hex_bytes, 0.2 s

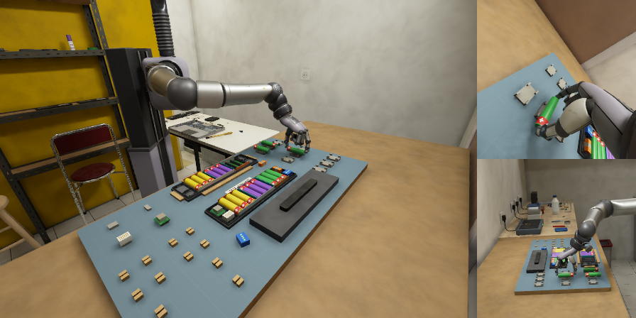R 187 302 690, 0 100 0, 73 0 -68, 41, tips 12 3 105, 13 76 105, 5 36 54, -8 34 49. Base. Camera 350, -2 44 90, 100 4 0

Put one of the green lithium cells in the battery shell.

7CE7EC757805800738AEF80080080080080080080080D7EC800800800800800800
